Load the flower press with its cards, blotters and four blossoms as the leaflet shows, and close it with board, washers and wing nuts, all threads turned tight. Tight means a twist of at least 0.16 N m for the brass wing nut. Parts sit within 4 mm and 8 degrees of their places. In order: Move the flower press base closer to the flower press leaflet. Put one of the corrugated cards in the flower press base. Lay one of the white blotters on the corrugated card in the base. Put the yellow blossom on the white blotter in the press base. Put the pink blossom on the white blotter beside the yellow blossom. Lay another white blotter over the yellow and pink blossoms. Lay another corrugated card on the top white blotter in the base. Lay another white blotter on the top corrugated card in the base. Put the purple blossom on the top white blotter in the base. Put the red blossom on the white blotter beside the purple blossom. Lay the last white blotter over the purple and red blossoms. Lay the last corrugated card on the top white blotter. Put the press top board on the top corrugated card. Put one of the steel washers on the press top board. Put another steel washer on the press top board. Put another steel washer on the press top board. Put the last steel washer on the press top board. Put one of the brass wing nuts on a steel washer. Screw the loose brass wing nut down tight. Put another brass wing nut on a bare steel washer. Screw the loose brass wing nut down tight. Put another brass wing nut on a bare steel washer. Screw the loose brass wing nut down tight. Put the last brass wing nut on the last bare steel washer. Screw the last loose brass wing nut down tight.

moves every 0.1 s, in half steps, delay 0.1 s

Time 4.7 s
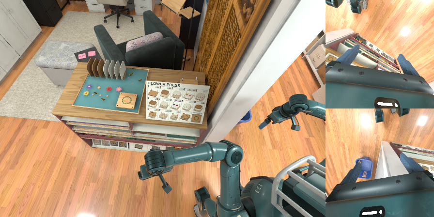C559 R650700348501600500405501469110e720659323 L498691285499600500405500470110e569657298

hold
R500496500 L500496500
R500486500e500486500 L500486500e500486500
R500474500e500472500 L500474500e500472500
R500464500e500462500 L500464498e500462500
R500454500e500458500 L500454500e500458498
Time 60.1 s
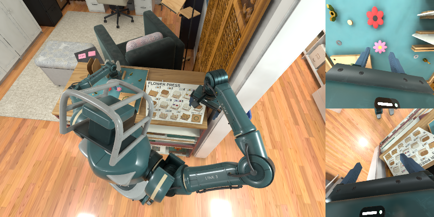C559 R549661347500600499419501558110e570620276 L415761463501600500539500592054e374699400

hold
L500518502
L500534502
L500540500
L498534500
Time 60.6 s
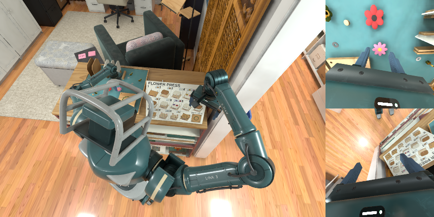C559 R549661347500600499419501558110e570620276 L415766463501600500538500592054e376701399

L500524500
L500510500
L500504500
hold
hold
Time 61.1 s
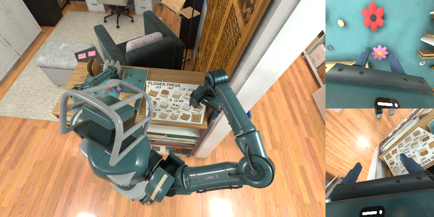C559 R549661347500600499419501558110e570620276 L415770463500600500538499592054e376702399

L500498500500500502497
hold
L500500500500500500497
hold
L500500500500500500497
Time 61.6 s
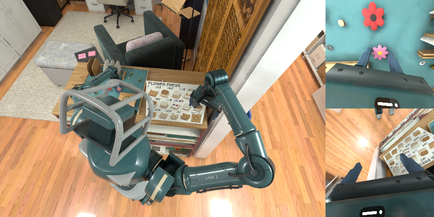C559 R549661347500600499419501558110e570620276 L415770463500600501538500592045e376702399

hold
L500500500500500500497
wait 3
L500468500
L504434501
L524418510497506496500
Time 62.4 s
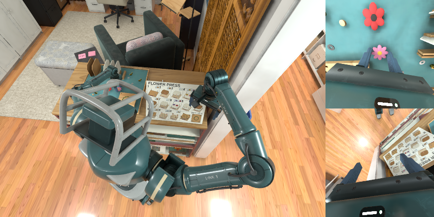C559 R549661347500600499419501558110e570620276 L415765463500600501538499592044e375700400

L546418516495510495500
L559420523
L564426527
L558434526503496504500
L546448520503492506500
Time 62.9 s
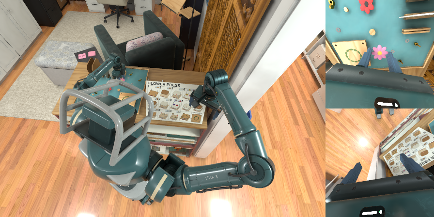C559 R549661347500600499419501558110e570620276 L429743469502600499542500591044e387697408

L527470511503492504500
hold
hold
hold
B500500499
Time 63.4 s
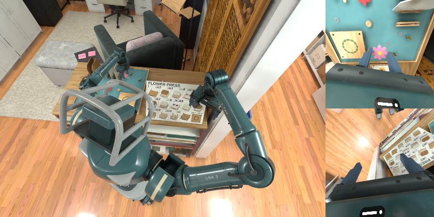C559 R549661347500600499419501558110e570620276 L434737471499600500538500592044e391697410

B498502492
B494506480
B490510465
B487514452
B484517442
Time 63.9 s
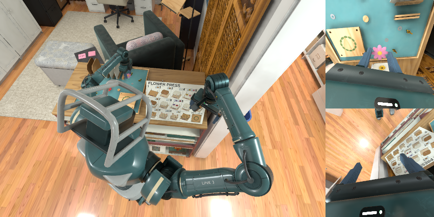C559 R547661336500600499425501566110e562620264 L446737471500600501547500588044e397697416

B482519435
B481521429
B482521430
B482520432
B483518438
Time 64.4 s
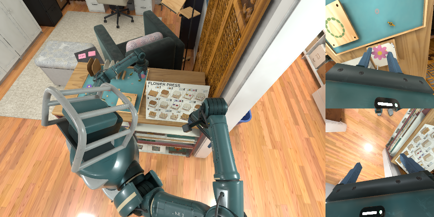C559 R540661313500600500443501582110e534620237 L473737469500600501567500574044e415697427

B485516445
B489512457
B492509469
B496505483
hold
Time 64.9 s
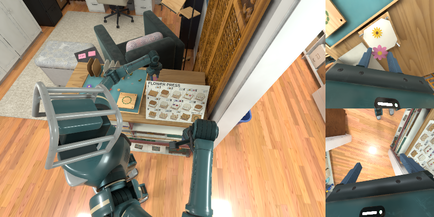C559 R531661298500600499458501591110e515620225 L493737463500600501579500561044e426697431

hold
hold
hold
hold
L504510501500490500500
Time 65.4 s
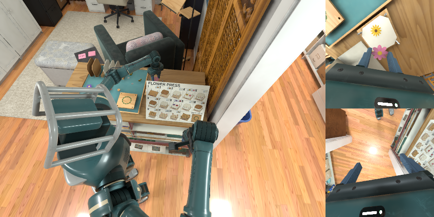C559 R532661298500600499458501591110e516620226 L493737463500600501579500562044e426697431

L509522502500478500500
L513534504500466500500
L515540505500458500500
L513544506500456500500
L511544504500460500500
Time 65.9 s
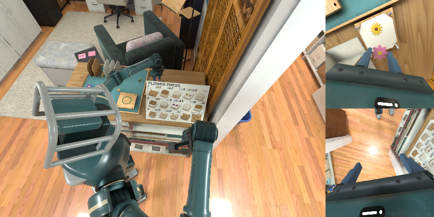C559 R532661298500600499458501591110e515620226 L496745464500600501558500581044e430701429

L509538502500468500500
L504528501500478500500
L502516502500488498500
hold
hold
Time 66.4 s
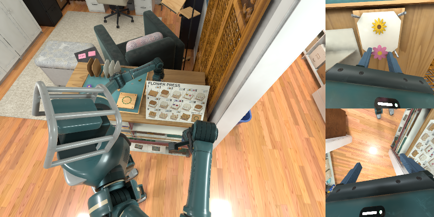C559 R532661298500600499458501591110e515620226 L497753464500600500538500592044e432703427

hold
L500524500
L500550500502500500500
L500558500
L500550500
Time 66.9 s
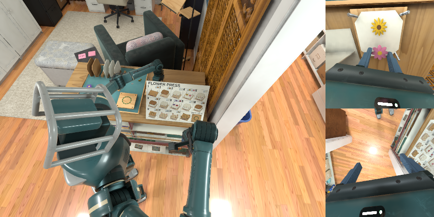C559 R532661298500600499458501591110e515620226 L497760464500600501538499592044e432706425

L500534500
L500518502500500500510
hold
hold
hold
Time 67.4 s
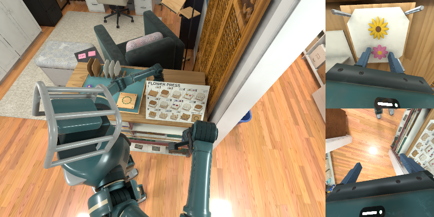C559 R532661298500600499458501591110e515620226 L497767464500600500538500592054e433707424

L500500500
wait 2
L500474500
L500444500
L500424500
L502416500500502500500
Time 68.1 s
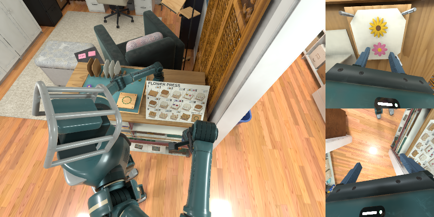C559 R532661298500600499458501591110e515620226 L497759464500600501538499592054e432704426

L509412502502512500500
L511412506502518500500
L516412507500510500500
L516418507498498502500
L513432506498490502500
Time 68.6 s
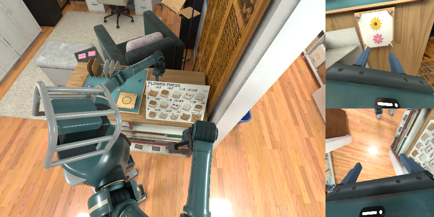C559 R532661298500600499458501591110e515620226 L500734466501600502546498589054e437695429

L509450504498486500500
L504474501500490500500
L500494500500496500500
L500500500
hold
